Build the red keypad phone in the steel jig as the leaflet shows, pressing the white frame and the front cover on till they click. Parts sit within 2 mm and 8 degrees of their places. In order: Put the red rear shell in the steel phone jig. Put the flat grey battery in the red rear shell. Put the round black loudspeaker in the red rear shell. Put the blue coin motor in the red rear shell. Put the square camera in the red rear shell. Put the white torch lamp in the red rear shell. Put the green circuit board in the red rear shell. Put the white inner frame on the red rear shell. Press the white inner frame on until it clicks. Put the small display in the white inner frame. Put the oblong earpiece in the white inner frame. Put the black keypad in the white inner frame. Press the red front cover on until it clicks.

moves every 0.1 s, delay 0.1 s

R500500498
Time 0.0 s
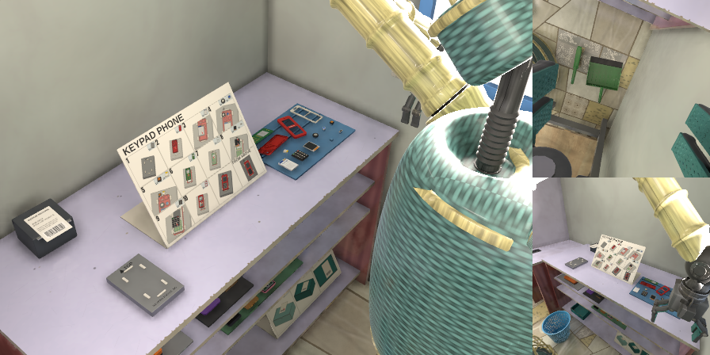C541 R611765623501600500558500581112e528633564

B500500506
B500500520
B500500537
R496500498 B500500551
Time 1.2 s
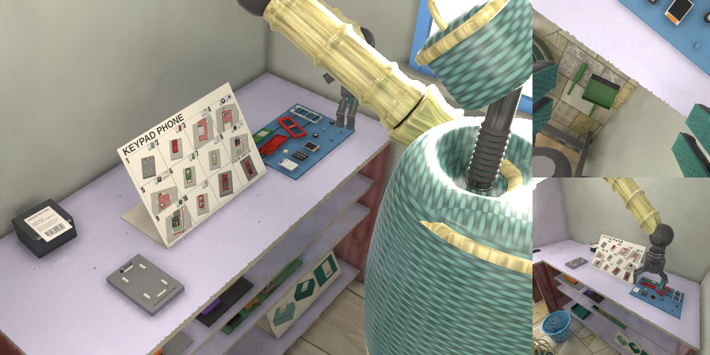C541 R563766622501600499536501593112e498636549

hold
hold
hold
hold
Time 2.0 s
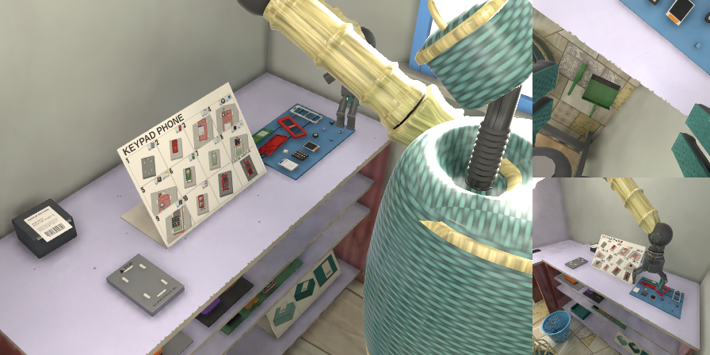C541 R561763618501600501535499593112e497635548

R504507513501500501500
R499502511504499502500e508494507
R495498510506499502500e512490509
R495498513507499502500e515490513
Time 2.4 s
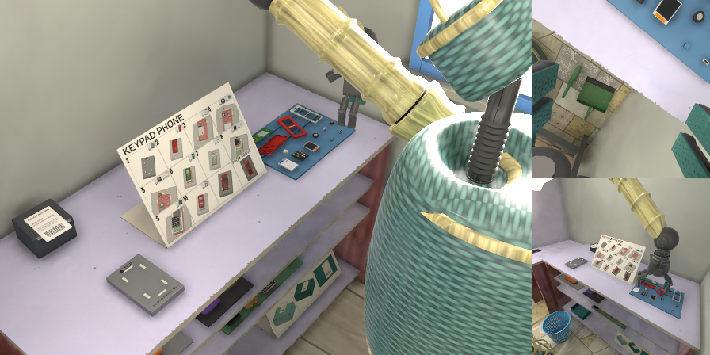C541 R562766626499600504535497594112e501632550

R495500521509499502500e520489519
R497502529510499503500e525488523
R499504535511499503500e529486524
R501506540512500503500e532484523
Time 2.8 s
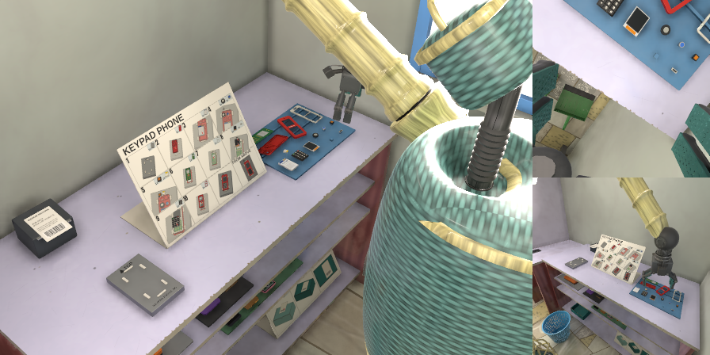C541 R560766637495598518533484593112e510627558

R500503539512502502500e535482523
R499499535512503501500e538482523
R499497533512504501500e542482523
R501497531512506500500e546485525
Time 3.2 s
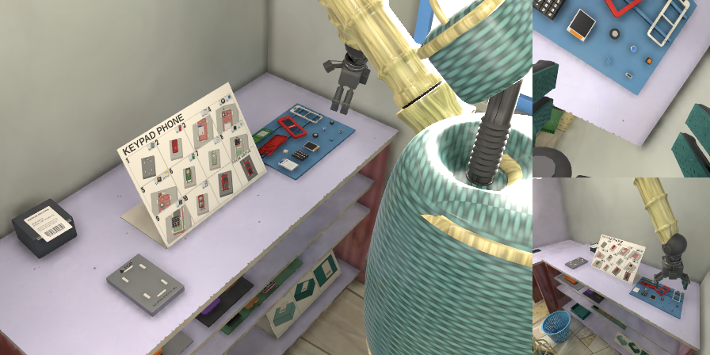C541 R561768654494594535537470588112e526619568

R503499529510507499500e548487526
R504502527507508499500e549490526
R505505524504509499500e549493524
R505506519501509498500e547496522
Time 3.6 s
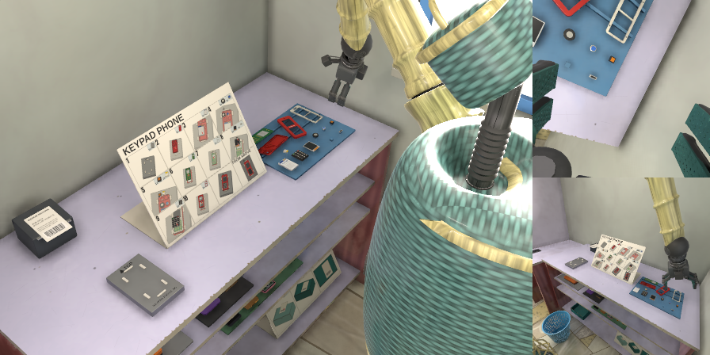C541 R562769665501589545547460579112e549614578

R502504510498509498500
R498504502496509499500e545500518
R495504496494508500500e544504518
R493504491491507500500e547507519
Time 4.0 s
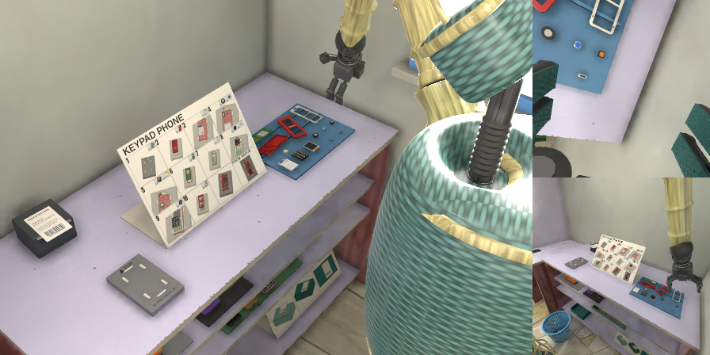C541 R563772669508592539556464575112e567613585

R490504488490506501500e549511520
R487504486489505502500e548514521
R486503484488504502500e545516520
R484501484487502503500e541518519
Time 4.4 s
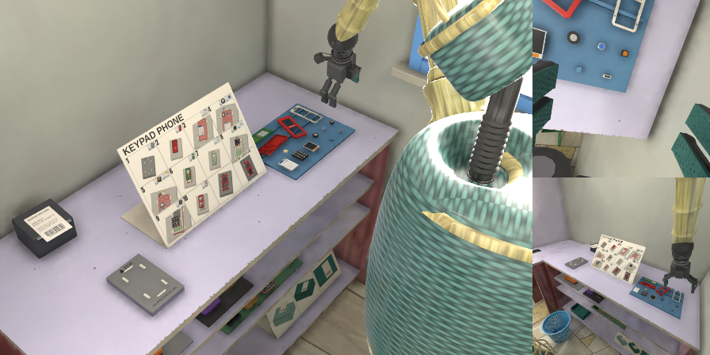C541 R558774664508597522563478575112e584615591

R484501484488501504500e537519517
R485500485489501504500e533519516
R487499487491500504500e528519515
R489498489492499503500e523517513
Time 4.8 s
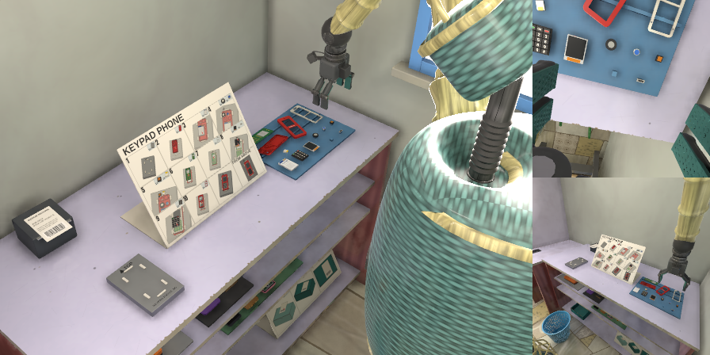C541 R551774658503600506564493576112e595619594

R491498491494499503500
R494498494496500502500
R497499496
hold
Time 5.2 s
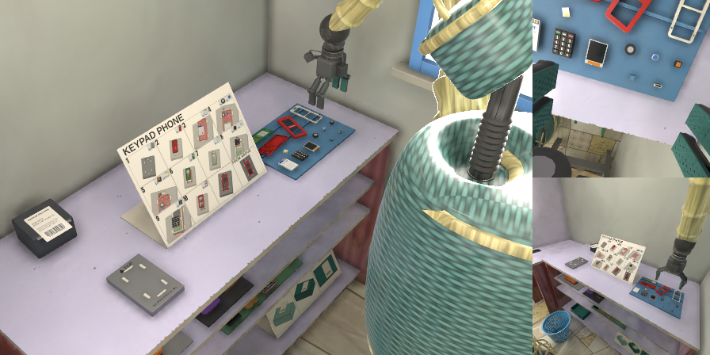C541 R549773656500600500564500577112e599621595

hold
hold
hold
hold
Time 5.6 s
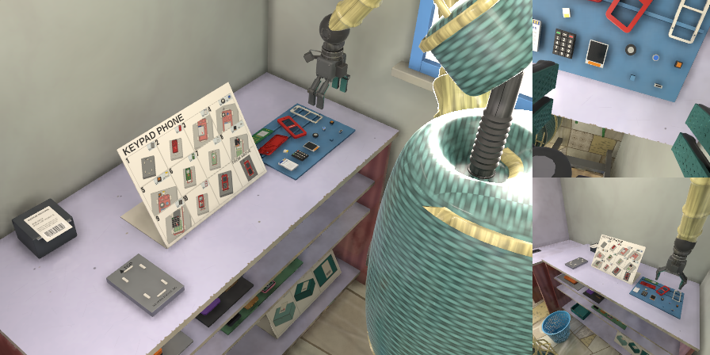C541 R549773656500600500564500577112e599620595

hold
R498499496
R498498495
hold
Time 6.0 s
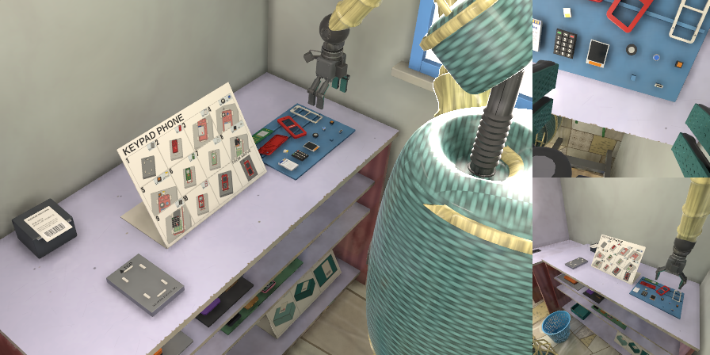C541 R548773655500600500564500577112e598619594

R499499497
hold
hold
R494500499500494500500e503518512
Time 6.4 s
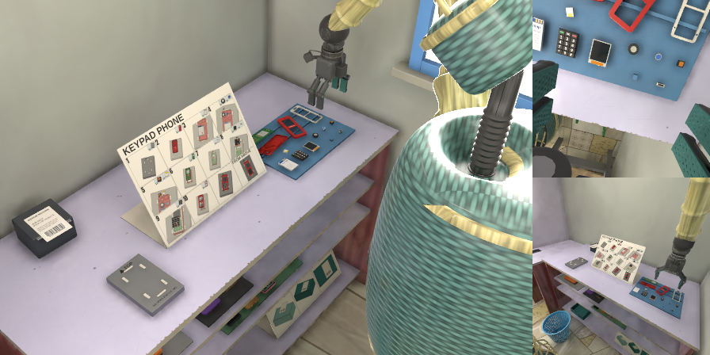C541 R548772655500600500564500577112e598619594

R488500498500488501460e499518512
R480501497500480502460e507522515
R475502495500474503460
R474510495499471503461
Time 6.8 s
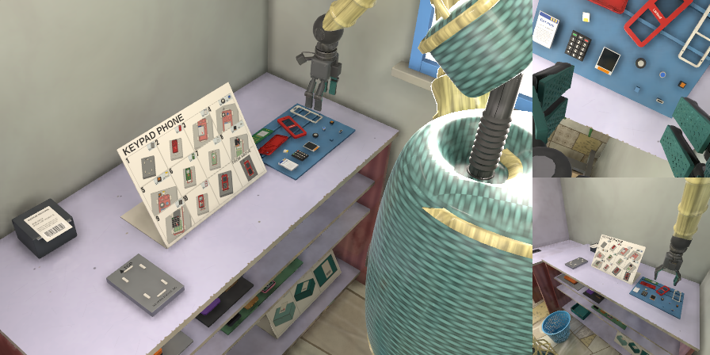C541 R540773653498600499540502592071e597621596

R473518497499470503500
R473525498499470502500
R473526498499471502500
R475525497498471502500e507546523
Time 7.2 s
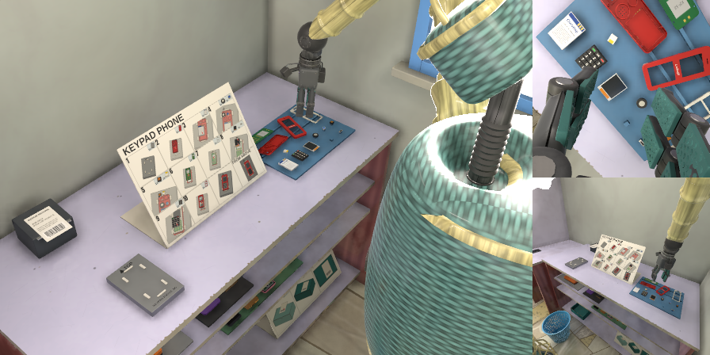C541 R528781651496600496495504600055e599636605

R475524497498471503500
R475524497498471503500
R474524497498471502500
R473524496498471501500
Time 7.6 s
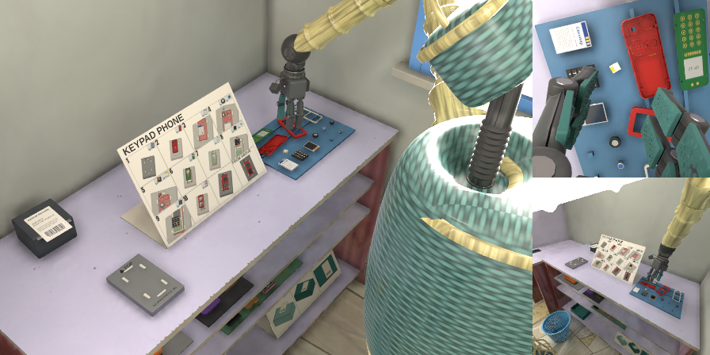C541 R517792650497599490453508588055e597654612

R473522494498471501500
R477520493498475501500
R481519493499481501500
R485517493500487501500
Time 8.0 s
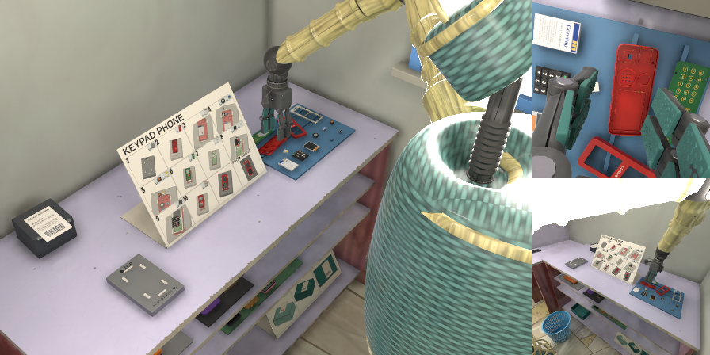C541 R507802649501599485424510564055e587663615

R489514493500491501500
R494509494
R497505494501499500500
R499501494
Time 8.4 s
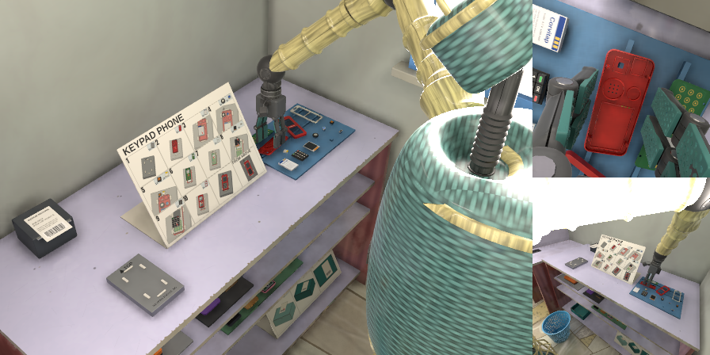C541 R505808649502599485419510557055e582665615

R498499494
hold
hold
hold
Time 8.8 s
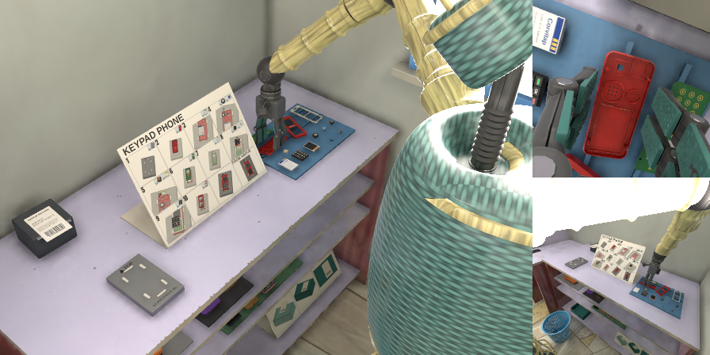C541 R505808648502599485419510558055e581664614

hold
hold
R499500497
hold
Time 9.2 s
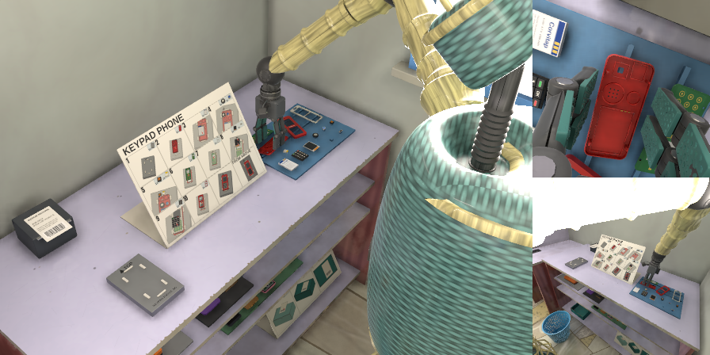C541 R505808648502599485419510558055e581663614

hold
hold
hold
R500502499
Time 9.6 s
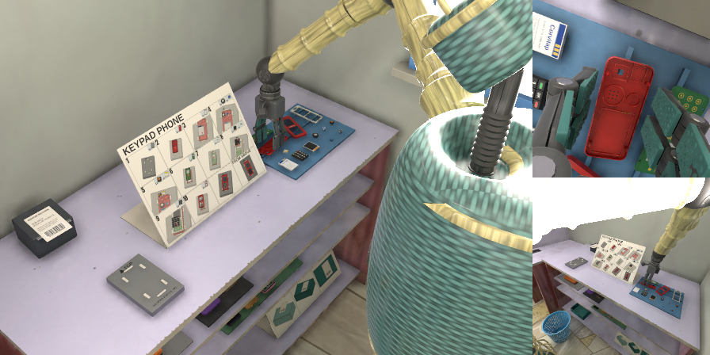C541 R504807647502599486419510557055e582664614

R499503499
R499505499499499500500
R500506499
R501507500e504517504
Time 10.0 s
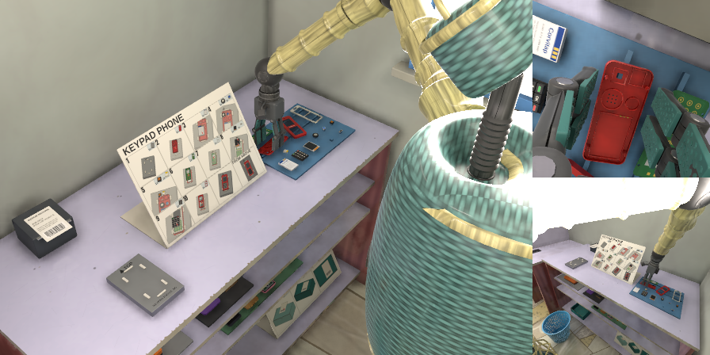C541 R504809646502599485418511557055e581667615

R501507500
R501507500
R500506500
R501506500
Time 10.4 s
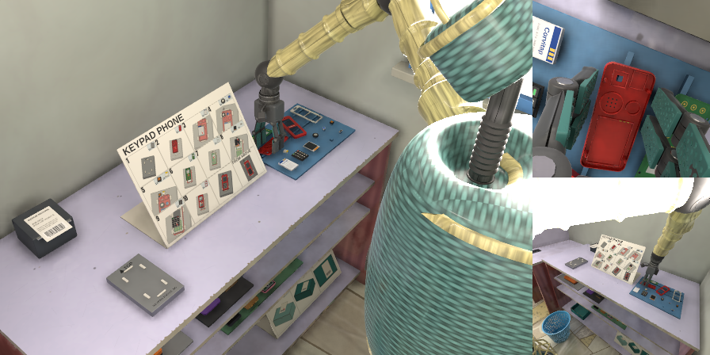C541 R504811646502599485418511557055e581669615

hold
hold
hold
hold
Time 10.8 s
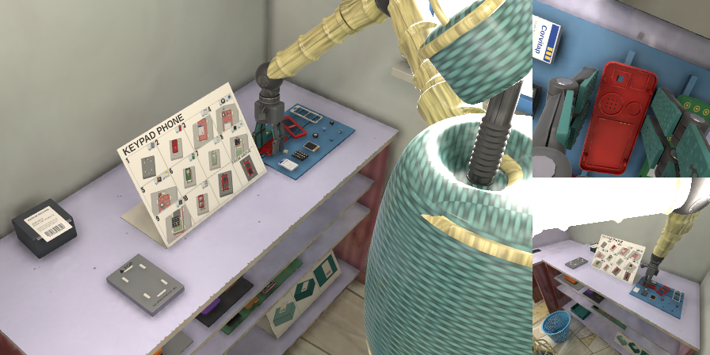C541 R504812646502599485418510557055e581670616

R500501499500500500492
hold
R500501499
R500501499500500500500
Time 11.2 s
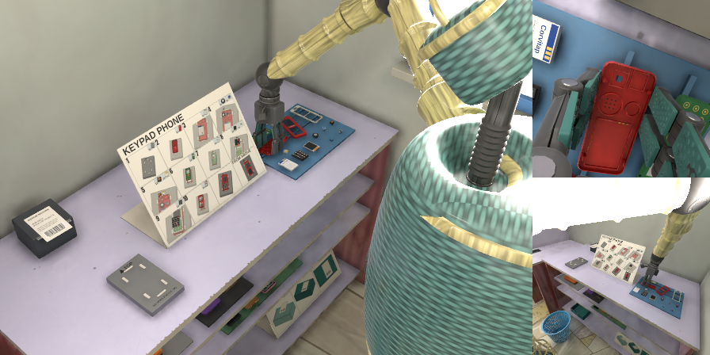C541 R504812646502599485418510557050e581670616

hold
R500501499500500500496
hold
hold
R500494499
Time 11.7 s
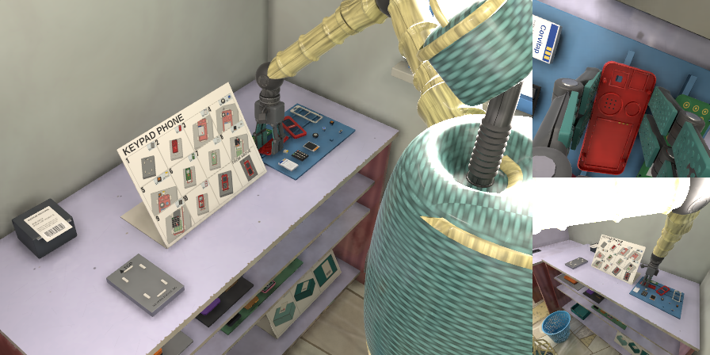C541 R504812646501599485418510557050e581671616

R501487498
R505480494500502500500
R510478489500504500500
R514483481500506500500
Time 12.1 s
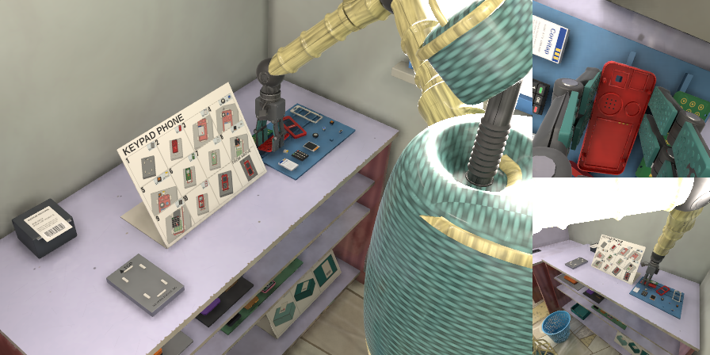C541 R506806645501599485419509558050e587665615

R518492474500508500500e523490499
R519497467500510500500e522489498
R518498460500511500500e516488497
R512498452501512499500e505484495
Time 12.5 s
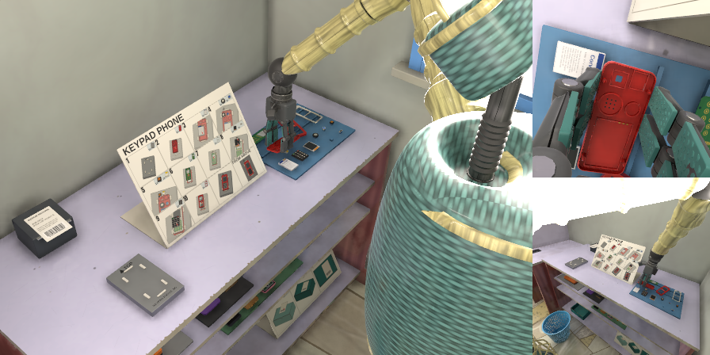C541 R514803635498599486428508569050e595656613

R505499445501513499500e492482494
R493499443500514500500e480483493
R483498444500514500500e469486492
R474498446501514500500e460490490
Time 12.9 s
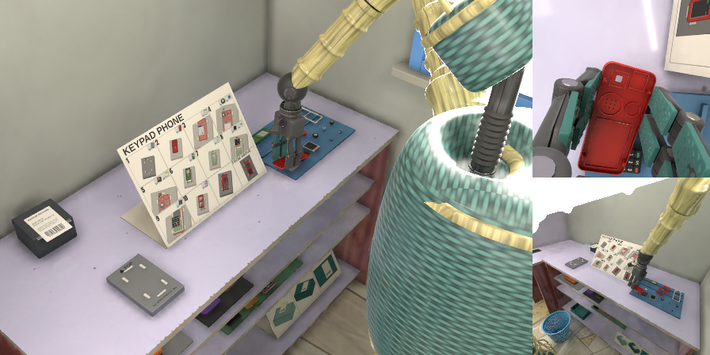C541 R515803613495599487444508582050e580642606

R468497449501514500500e458495489
R464498452501514500500e459499489
R462498455501515501500
R462499458501515501500
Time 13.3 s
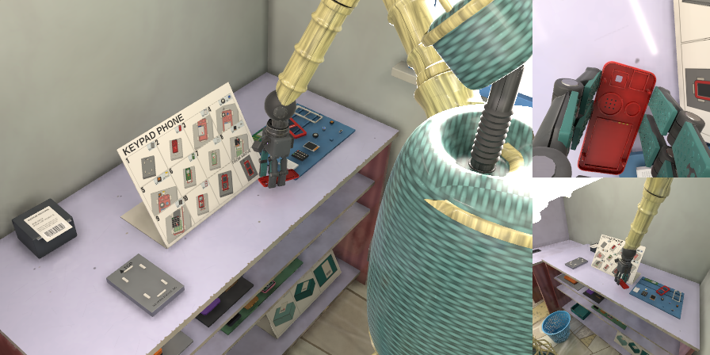C541 R502802593493599490463506593050e549632592

R463500460500514501500
R464501462500514501500
R466503466499514501500
R467504469499515501500
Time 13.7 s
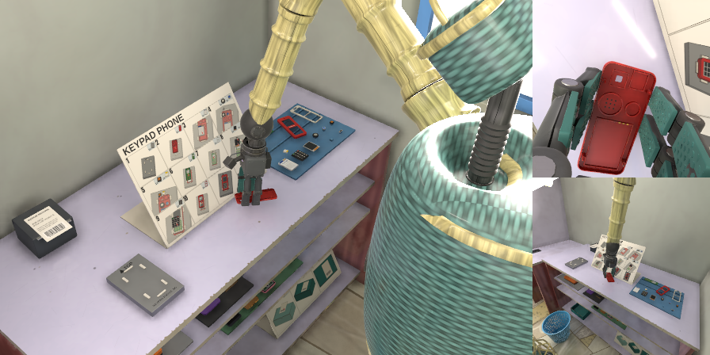C541 R485801572491599495484504599050e526630577

R467505469499515501500
R464501462500514500500
R461497456501514500500
R461497455501514500500
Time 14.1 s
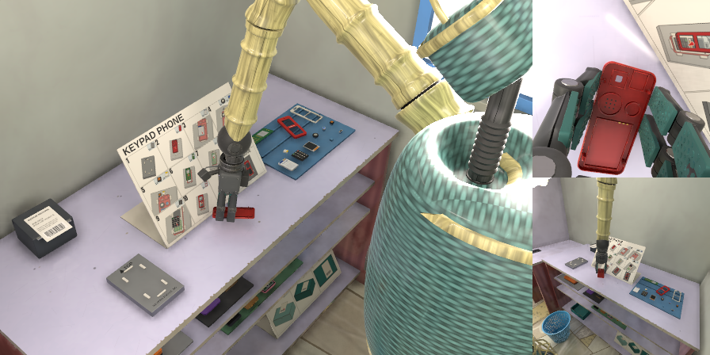C541 R470803559489599496506504600050e507629556

R462498457501514500500
R463500462501514500500
R464501465500514500500
R463500464500514500500
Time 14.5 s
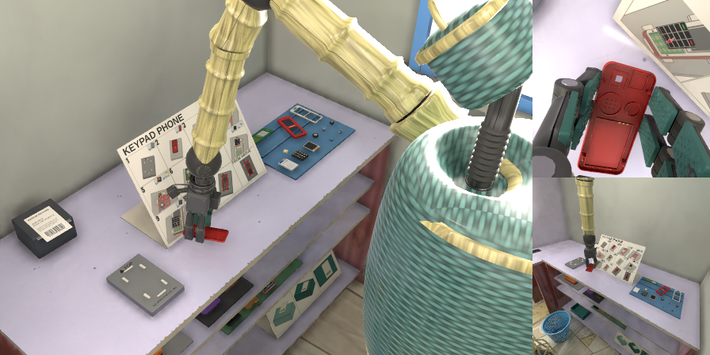C541 R453803541490599501527502596050e494630535

R462498460501514500500
R461498459501514500500
R461499463500514500500
R466500470500512500500e488509467
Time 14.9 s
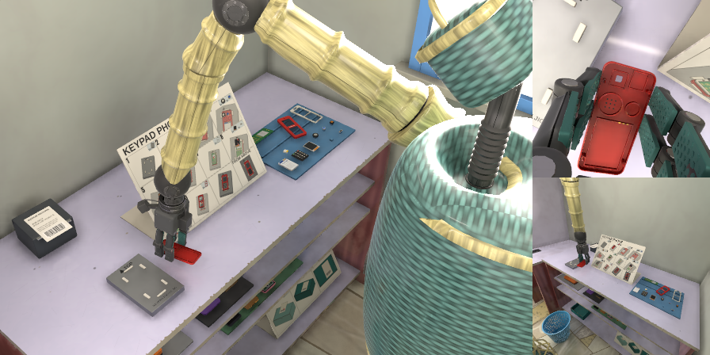C541 R436802524491599504548500588050e485633515

R471500474500510500500
R477499478500508501500
R482499483500507501500
R487499489500505500500
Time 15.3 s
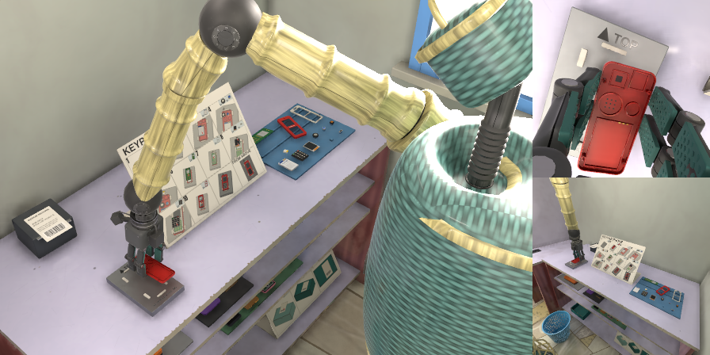C541 R424803514491599506560500580050e482636504

R491500493500503500500
R495502496
R499504498
R500503500
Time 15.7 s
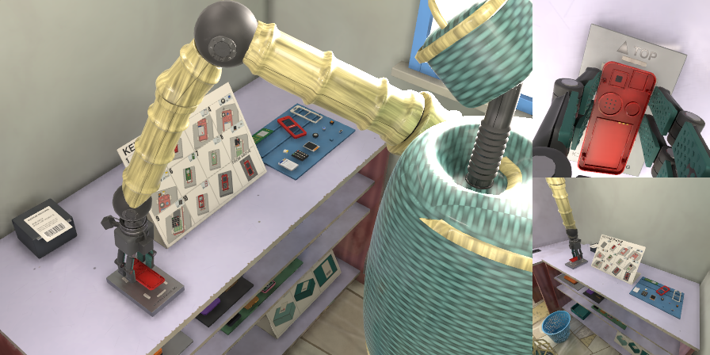C541 R421803511492599506563500577050e480638502

hold
hold
hold
hold
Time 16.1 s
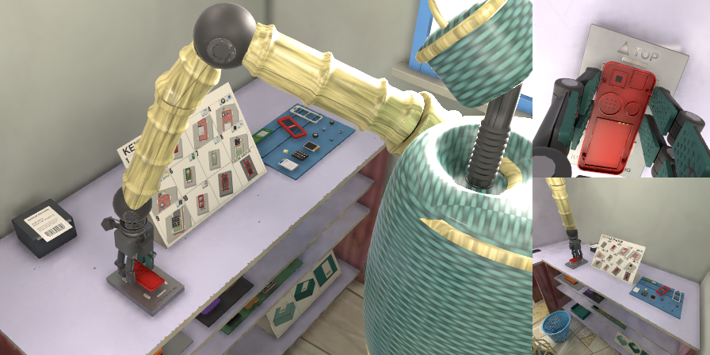C541 R421804511492599506563500577050e480638502

hold
R501500501
R502500502
R502500503
hold
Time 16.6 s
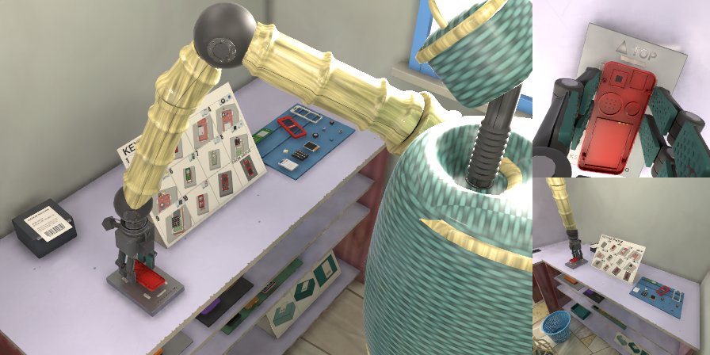C541 R421804512491599506563500577050e480638503

hold
hold
R501504500
R501509501
R502512501
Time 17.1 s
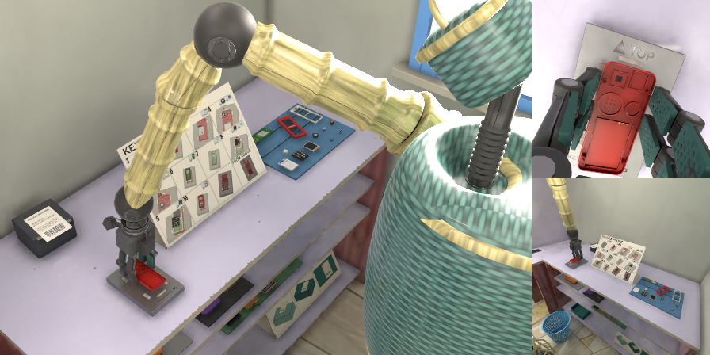C541 R422805512492599506563500577050e480640503

R502510501
R501505501
R500501500
hold
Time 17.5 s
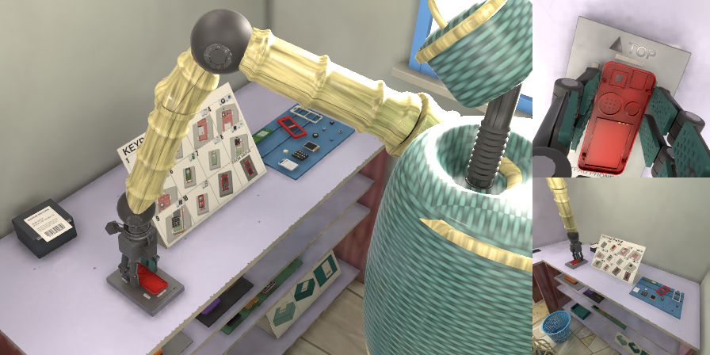C541 R422809513492599506563500577050e479642503

hold
R499500499500500499500
R499500498
R499500498
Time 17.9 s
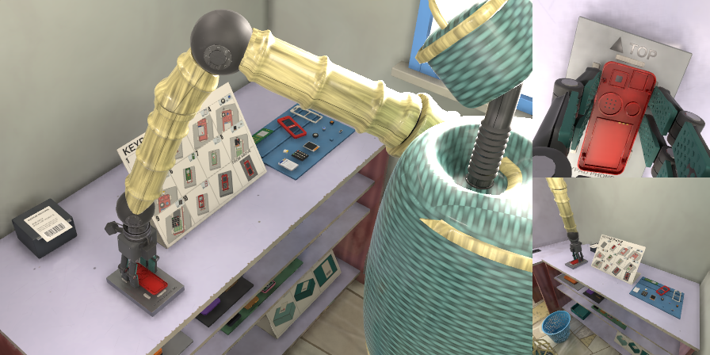C541 R422809512492600506563500577050e479642503

R499501498
R499502499
R500503500
hold
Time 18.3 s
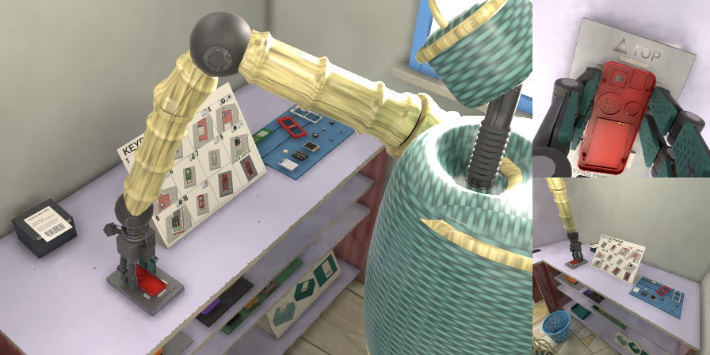C541 R421810512492600506563500577050e478643503

hold
hold
R501500499501500499510
R500500499500500499505
R500499499500500500500
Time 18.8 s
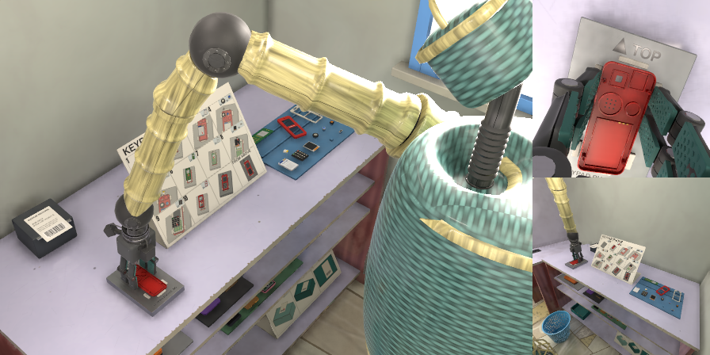C541 R422810512493600507563499577054e478643502

hold
R501500500
hold
R500500500
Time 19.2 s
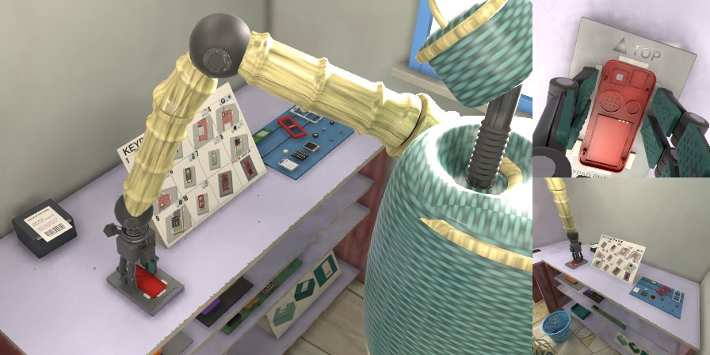C541 R422810512493599507564499577055e478643502

hold
hold
R500493499
R501487501500500500489
R507483508
